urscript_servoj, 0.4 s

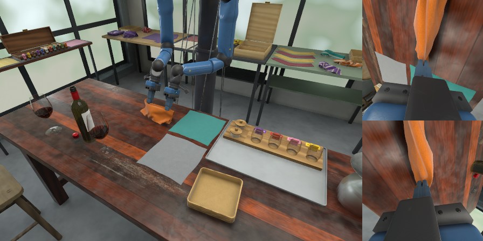R joints -29 -9 103 -14 -70 -59, 445 -70 76, 46 0 -89, 89 0 46, 2. L joints -27 -10 103 -13 -69 -61, 446 80 77, 46 0 -89, -89 0 -46, 2. Torso joints 791. Base. Camera 1207 756 724, -64 -49 -59, -60 80 -1
servoj([-0.5092, -0.1559, 1.7915, -0.2438, -1.2188, -1.0272]) # right
rq_move(250) # right
servoj([-0.4759, -0.1683, 1.8038, -0.2257, -1.2095, -1.0630]) # left
rq_move(249) # left
set_torso([0.791])
set_base([0.000, 0.000, 0.0000])

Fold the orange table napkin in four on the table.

servoj([-0.5888, -0.2473, 1.7765, -0.3544, -1.0620, -0.8842]) # right
rq_move(242) # right
servoj([-0.5545, -0.2632, 1.7914, -0.3376, -1.0469, -0.9203]) # left
rq_move(240) # left
